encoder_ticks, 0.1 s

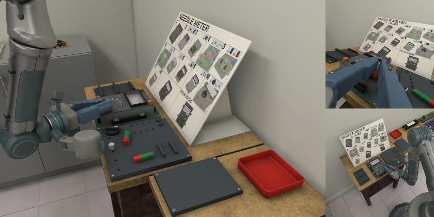R joints 31 63 139 137 105 -13, 510 -102 51, 99 17 -3, 17 -99 -4, 6. Torso joints 162. Base. Camera 282 -766 431, 46 73 -50, 84 -55 -3
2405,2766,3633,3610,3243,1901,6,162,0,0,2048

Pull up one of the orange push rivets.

2404,2771,3631,3610,3244,1900,16,162,0,0,2048
